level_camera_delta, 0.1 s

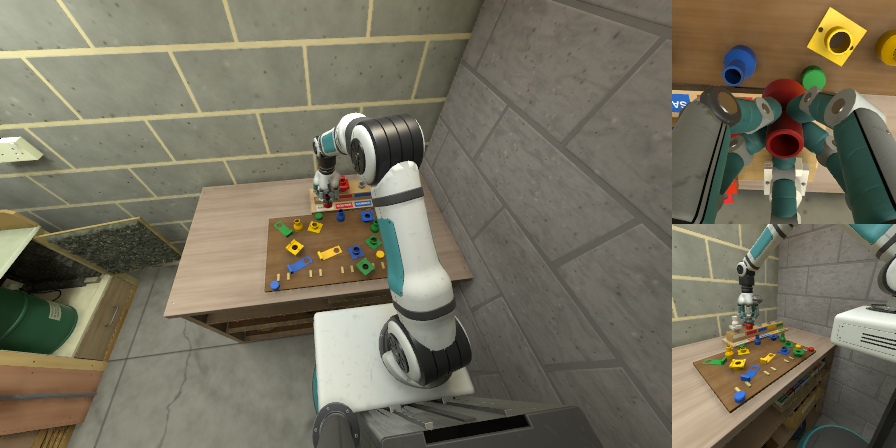R -33 701 637, 0 100 0, -73 0 68, 17, tips 0 -17 146, 16 -5 146, 10 13 146, -10 13 146, -15 -5 146. Base. Head -7 54. Camera 876, 0 81 58, 100 0 0

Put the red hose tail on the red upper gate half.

R522486548500502500485t500520488i472510480m483477481r516478480l527510479 B500500500
